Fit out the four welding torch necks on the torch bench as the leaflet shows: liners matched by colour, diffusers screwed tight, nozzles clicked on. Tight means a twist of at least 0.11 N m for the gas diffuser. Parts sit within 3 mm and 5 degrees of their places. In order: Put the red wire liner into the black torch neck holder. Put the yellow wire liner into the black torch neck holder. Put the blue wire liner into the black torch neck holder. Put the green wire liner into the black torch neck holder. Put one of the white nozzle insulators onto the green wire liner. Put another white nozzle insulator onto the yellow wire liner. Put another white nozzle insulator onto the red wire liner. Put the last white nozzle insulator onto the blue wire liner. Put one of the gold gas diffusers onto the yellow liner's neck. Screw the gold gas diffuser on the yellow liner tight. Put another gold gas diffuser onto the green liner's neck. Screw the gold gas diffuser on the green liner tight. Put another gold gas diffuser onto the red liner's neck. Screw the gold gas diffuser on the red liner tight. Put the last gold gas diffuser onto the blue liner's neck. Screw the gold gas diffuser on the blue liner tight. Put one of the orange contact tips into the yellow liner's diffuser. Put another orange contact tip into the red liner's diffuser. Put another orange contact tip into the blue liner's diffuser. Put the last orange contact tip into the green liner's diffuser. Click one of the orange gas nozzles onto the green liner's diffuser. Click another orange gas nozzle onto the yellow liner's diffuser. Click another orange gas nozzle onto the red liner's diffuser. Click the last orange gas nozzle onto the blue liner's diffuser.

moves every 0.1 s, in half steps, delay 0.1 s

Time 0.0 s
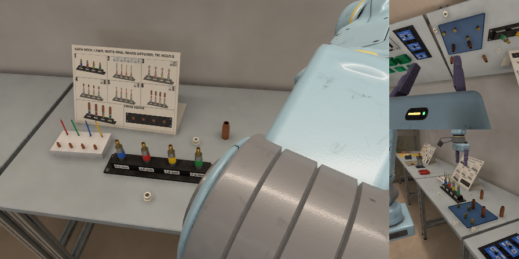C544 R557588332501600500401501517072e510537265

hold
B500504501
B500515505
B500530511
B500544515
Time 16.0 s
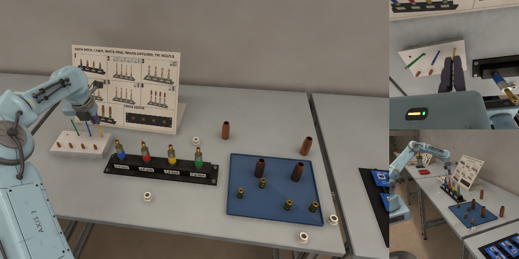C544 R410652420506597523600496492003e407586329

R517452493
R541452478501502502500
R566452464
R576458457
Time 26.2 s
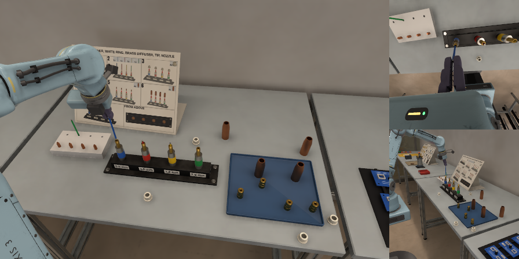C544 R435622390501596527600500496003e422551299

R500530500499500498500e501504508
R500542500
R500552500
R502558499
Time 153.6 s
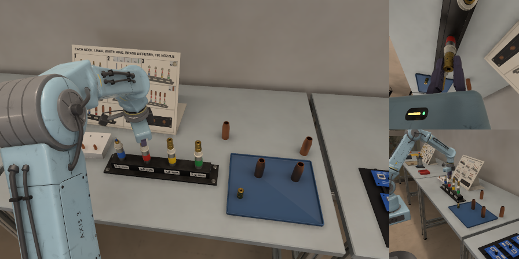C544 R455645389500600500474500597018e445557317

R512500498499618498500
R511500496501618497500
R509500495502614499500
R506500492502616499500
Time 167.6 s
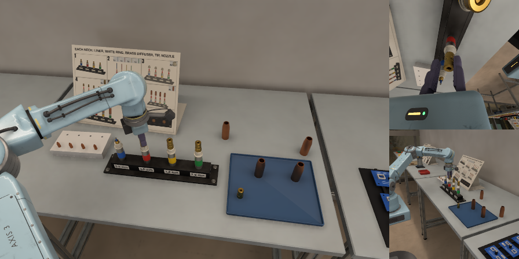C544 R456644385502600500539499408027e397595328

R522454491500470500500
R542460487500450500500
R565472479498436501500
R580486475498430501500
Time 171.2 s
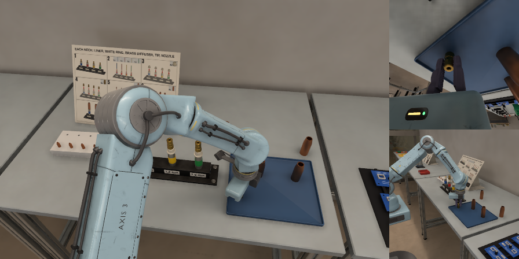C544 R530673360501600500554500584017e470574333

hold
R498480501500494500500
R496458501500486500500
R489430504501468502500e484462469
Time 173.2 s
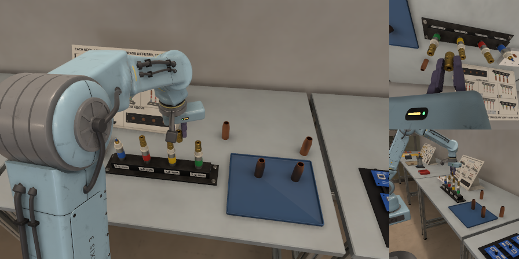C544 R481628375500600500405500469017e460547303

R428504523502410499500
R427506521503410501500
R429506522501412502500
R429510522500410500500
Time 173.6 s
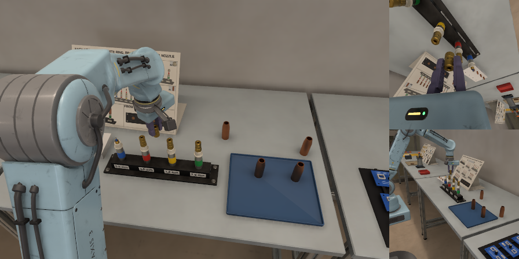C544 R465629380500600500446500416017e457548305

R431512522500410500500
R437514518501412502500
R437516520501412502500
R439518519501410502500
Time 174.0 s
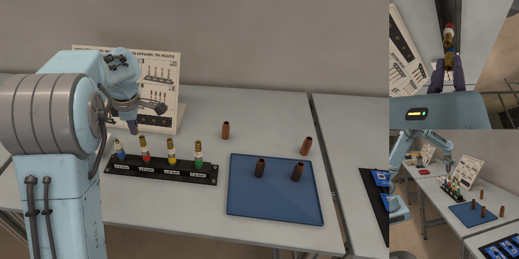C544 R451632385500600499511499401017e456551309

R447518517503412501500
R456520514503416501500
R464520512501422502500
R475516508500440500500
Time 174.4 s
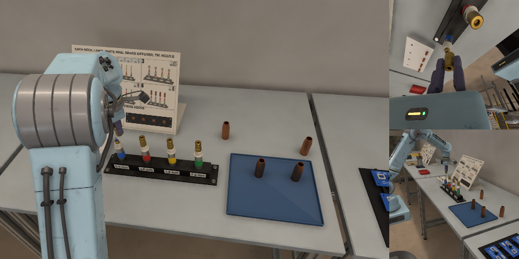C544 R439636388500600500569500427017e456554314

R487510504500460500500
R494504500500480500500
hold
hold
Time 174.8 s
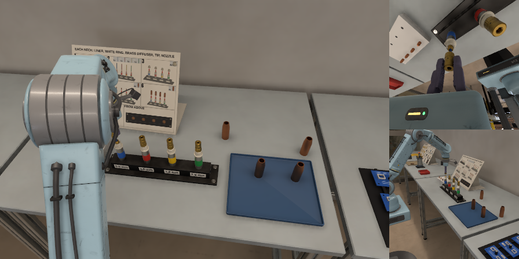C544 R437638389500600500585500448017e457556317

R500506500
R500514500500500500500
R502516499e493504504
R503514501e493502504
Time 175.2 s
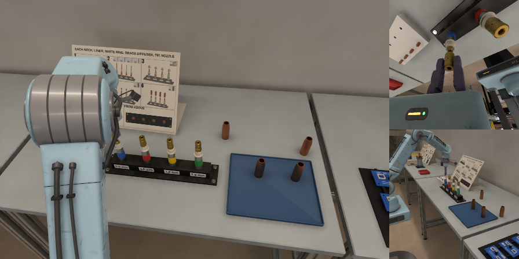C544 R437640389500600500585500448017e457557317

R500514500
R502514499
R500514500
R500512500
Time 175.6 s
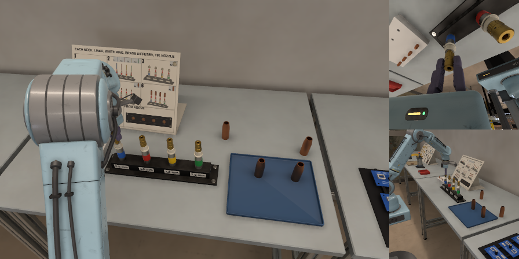C544 R437643389500600500585500448017e456557318

R500508500
hold
hold
R499502498500518500500
R499502496500540500500
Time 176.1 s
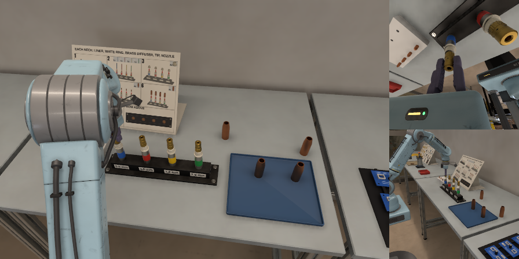C544 R437644389500600500585500448017e456558319

R497502497500564500500
R494502495497584499500
R494502495497598499500
R493502498499608498500
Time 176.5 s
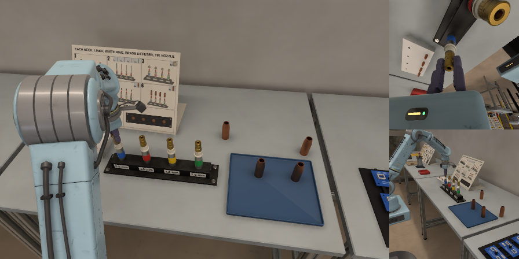C544 R436644389500600500554500416017e452557318

R492502501499610498500
R492502501499610498500
R492502502499612498500
R493502504499610498500
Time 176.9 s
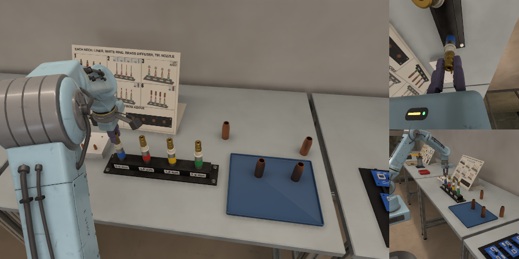C544 R435644388500600500476500403017e446557317

R495502506499612498500
R496502508500616500500e458510501
R499502509500616500500
R501502510499616498500
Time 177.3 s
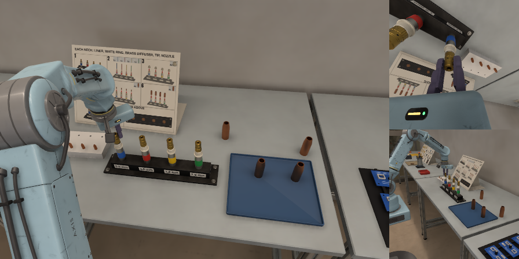C544 R433644389500600501411500454017e438558316

R503502510499614498500
R505502509500618500500
R507502508500618500500
R509502508499614498500
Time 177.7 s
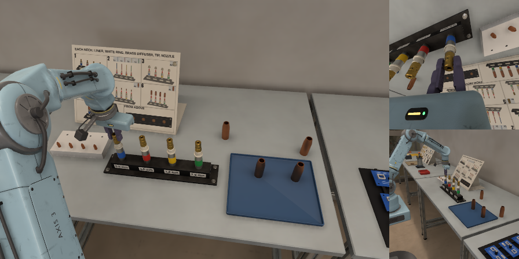C544 R433644391500600501408500539017e430560317

R510502505500616500500e456520506
R512502505500616500500
R511502503499616498500
R513502500499618498500
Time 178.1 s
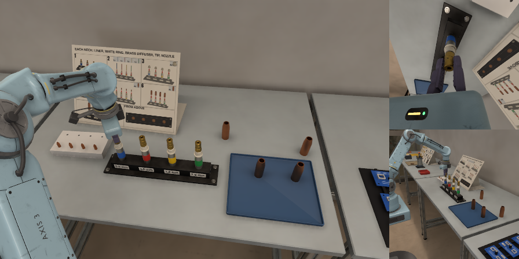C544 R434644392500600500470500595017e421564317

R511502496500616500500
R511502494500616500500
R510502493499616498500
R508500491499616498500
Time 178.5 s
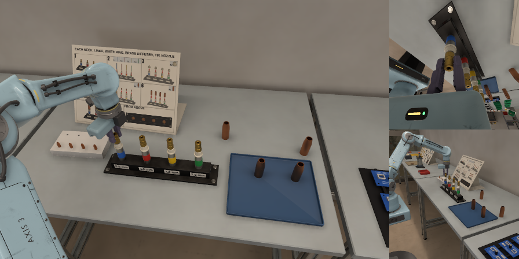C544 R436644392500600500555500584017e412569318

R507500489500616500500e449542504
R505500490502614499500e449546504
R503500491499608498500
R501500491499598498500
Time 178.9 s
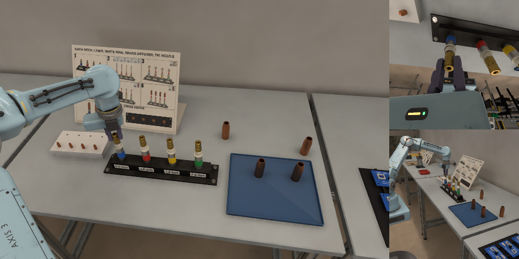C544 R437644390500600500599500512017e402578319

R499500492499580498500
R500500494501558497500
R501500496499534498500
R501500497500512500500
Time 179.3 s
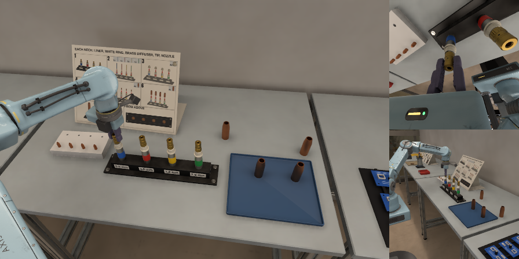C544 R436644389500600500588500453017e396585319

hold
hold
R500500500500500500500
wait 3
R500500500500500500515
R500500500500500500513
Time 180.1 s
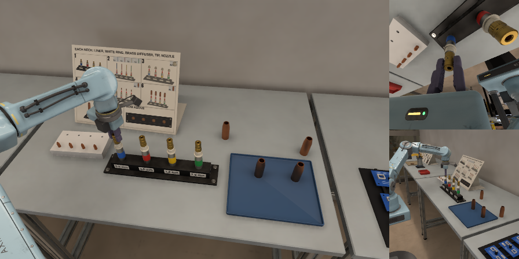C544 R436644389500600500585500448017e395586319

hold
hold
R502500499500498500500
R506500498500488500500
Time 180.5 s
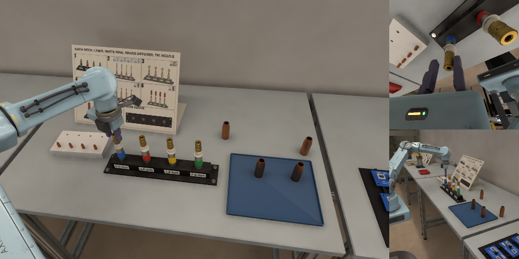C544 R436644389500600500585500447030e395586319

R510500499500476500500
R509500501500456500500
R506500506500434500500
R501500510500412500500
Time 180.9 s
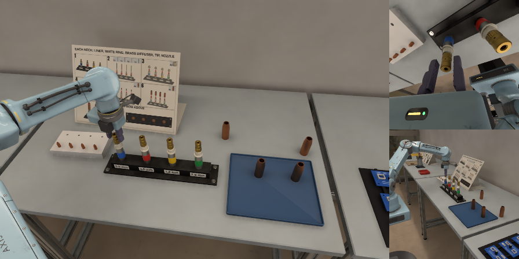C544 R438644389500600500594500465030e397583319

R500500513498398501500
R498500513498392501500
R496500514500388500500
R491498511500386500500
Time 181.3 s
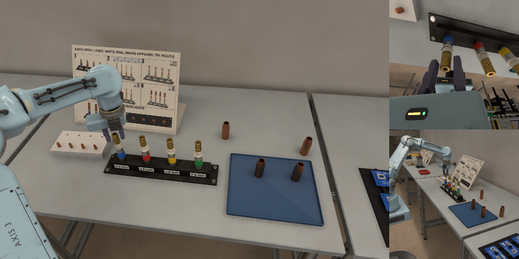C544 R438645391500600499593500537030e406575319

R490498509500388500500
R488500508501386502500
R487500504498388501500
R486500502500386500500e533482498
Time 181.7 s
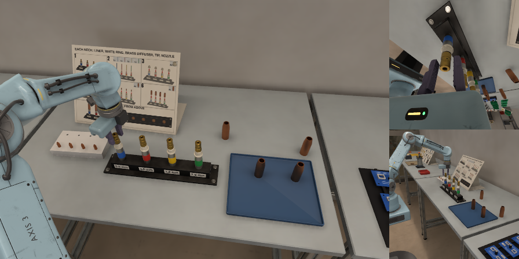C544 R436644394500600500533500594030e416568319

R487500500500390500500e529482497
R488500495498390501500e532480496
R489500491498388501500e536480495
R490500488501390502500e534482494
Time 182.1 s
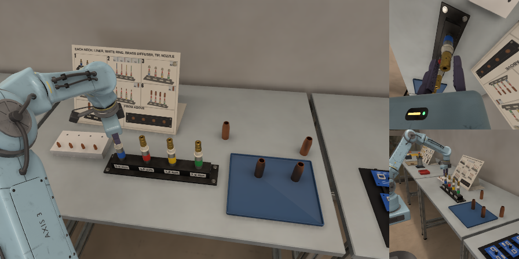C544 R433644394501600500450500586030e423564319

R490500488501388502500
R494500489500388500500
R498500488500390500500
R500498485500390500500
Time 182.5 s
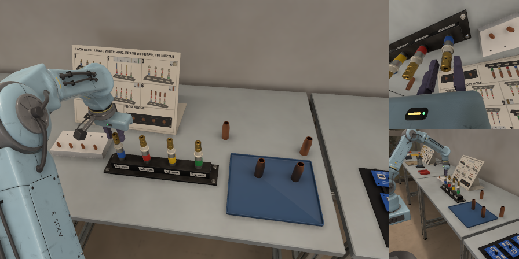C544 R432644391500600500400500509030e433559317

R501500485500388500500
R506500487501390502500
R509500489501388502500
R512500492500390500500
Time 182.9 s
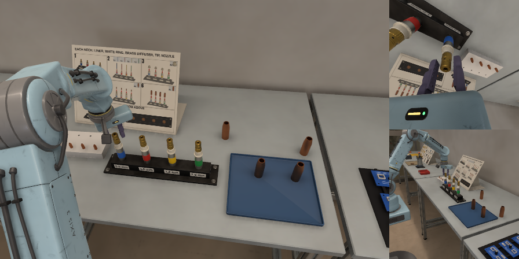C544 R432644388500600500421500439030e440557316

R511500494500392500500
R511500496501396502500e528498502
R514500498501394502500
R513500502500392500500
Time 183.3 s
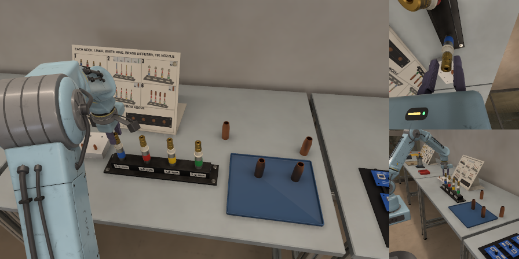C544 R435644387500600500491500400030e447556316

R514500504500392500500
R510500505501402502500
R508498506501418502500
R502500508500442500500
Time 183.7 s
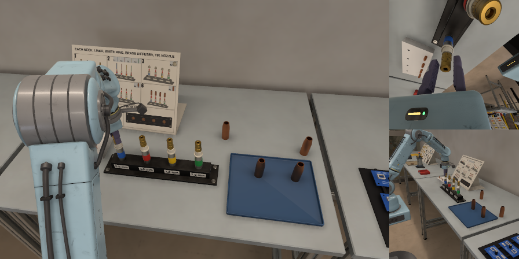C544 R438644388500600500570500428030e456557318

R496500508500462500470
R495500506500480500500
R497500503
hold
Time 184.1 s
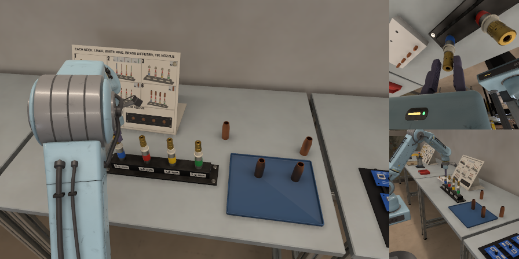C544 R437644389501600500585499448021e457558319

hold
hold
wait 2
R499500498498520501500
R499502498498542501500
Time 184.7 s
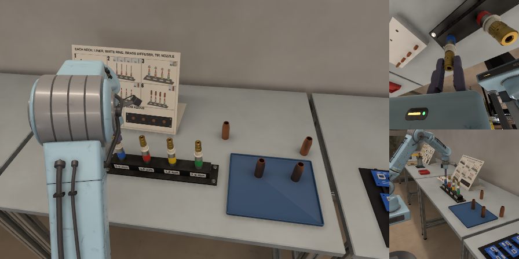C544 R437644389500600500586499448017e457558319

R497502497500564500500
R497502497499584498500
R495502497499598498500
R493502498499608498500
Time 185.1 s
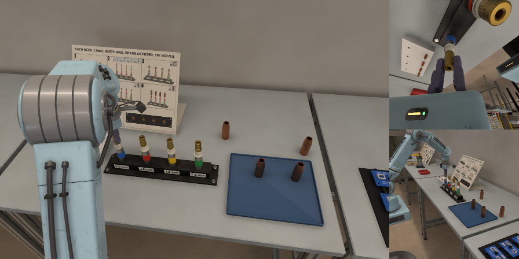C544 R436644389500600499554500416017e453557318

R494502500499608498500
R492502502499612498500e456500495
R493502504499608498500
R494502506499608498500
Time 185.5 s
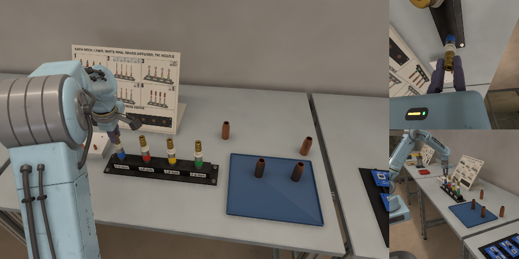C544 R434644388499600500475500403017e446557317

R496502508499612498500
R496502508497614499500
R499502509497616499500
R501502510499614498500
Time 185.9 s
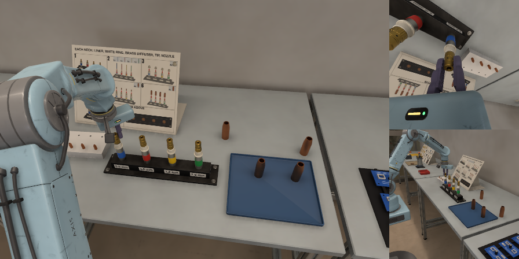C544 R433644389500600500411500455017e438558316

R503502510499616498500
R505502509499616498500
R507502508499614498500
R509502508499614498500e457518503
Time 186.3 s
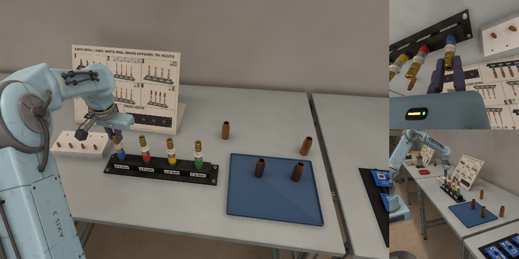C544 R433644391500600500413500549017e429561317

R508502506499616498500e455520504
R510502505499616498500e457522503
R511502503499616498500e459524503
R511502501499616498500e459524503
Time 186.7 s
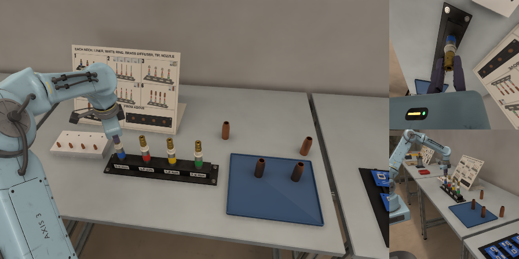C544 R434644392500600500471500596017e422564318

R510500499501614497500e456524501
R510500497501614497500e456528501
R509500495500618500500e454532502
R506500494502616499500
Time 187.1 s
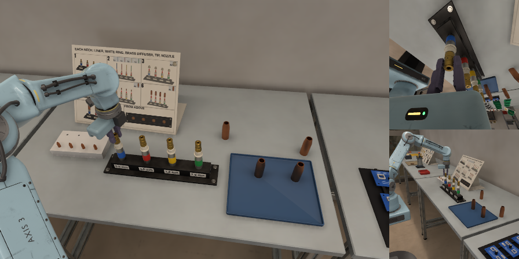C544 R436644392501600499555500584017e412570318

R504500492502614499500
R504500492502616499500
R502500493499606498500
R500500494499598498500
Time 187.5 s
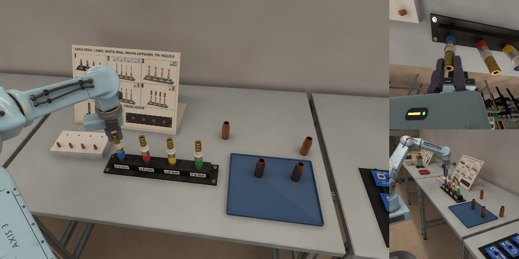C544 R437644390500600499599500512017e403577319

R499500496502578499500
R499500498502560499500
R499500498501534497500
R500500500499512498500
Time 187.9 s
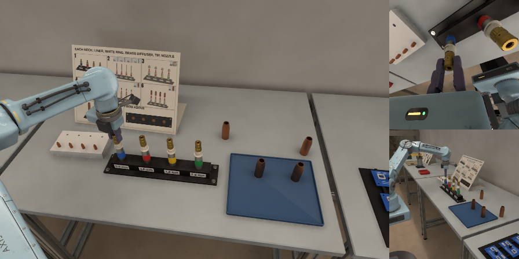C544 R436644389500600499588500453017e396585319

hold
R501500502500500500500
hold
R501500502500498500514
R501500502500498500513
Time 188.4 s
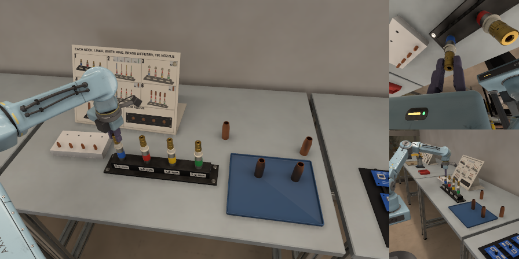C544 R436644389500600499585499448017e395586319

hold
hold
R500500500
R503500497500492500500
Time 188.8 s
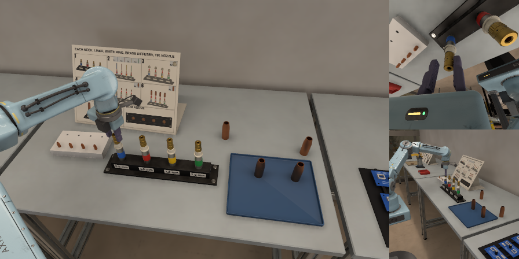C544 R436644389500600499586499448030e396586320

R509500495500482500500
R510500499500462500500
R506500505500442500500
R503500510500420500500
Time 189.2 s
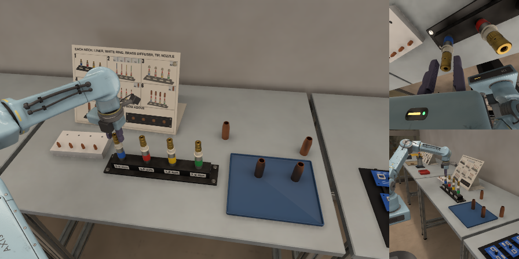C544 R438644389500600500595499468030e398583319

R502500512500400500500
R500500513498390501500
R495500512498390501500
R492500513500388500500
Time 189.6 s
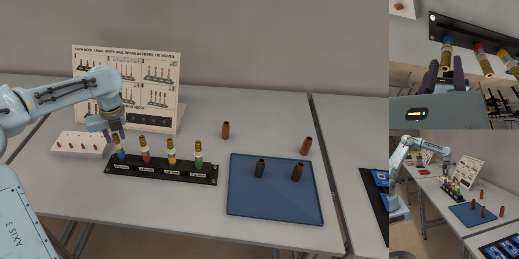C544 R438645391501600499591500542030e406575319

R491498511501388502500e538476501
R488498508499386503500
R487500506500388500500
R488500502500390500500
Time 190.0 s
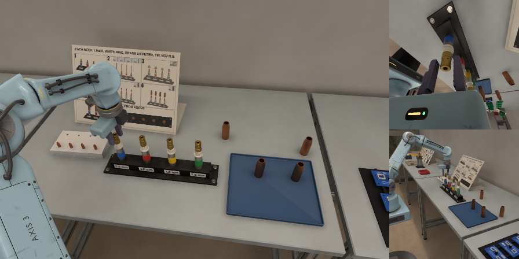C544 R436644394500600500528500596030e415569319

R487500500498390501500
R487500498500388500500
R487500494501388502500
R488500489498388501500
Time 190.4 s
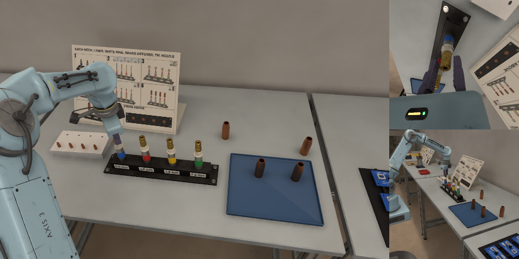C544 R433645393501600500446500584030e424564318

R493500490500390500500
R492500488501390502500
R496500487500390500500e527486493
R500500487500388500500e527486493
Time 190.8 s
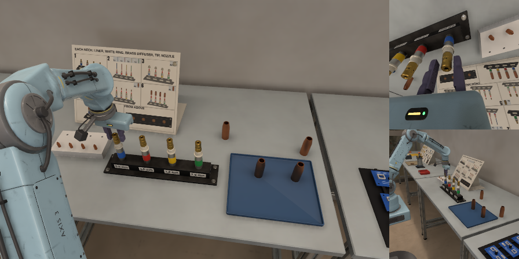C544 R432644391500600500401500516030e432560317

R501500485500386500500
R506498487501388502500
R507500489501388502500
R510500491500388500500
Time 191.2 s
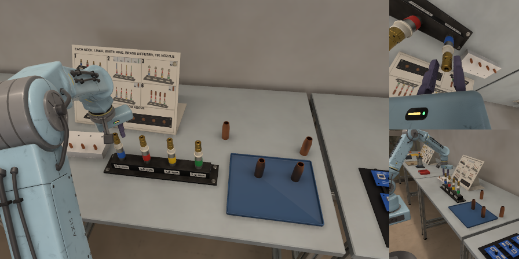C544 R432644388500600500424500436030e439557316

R510500493500392500500
R511500496501394502500
R514500498501396502500
R515500500500394500500
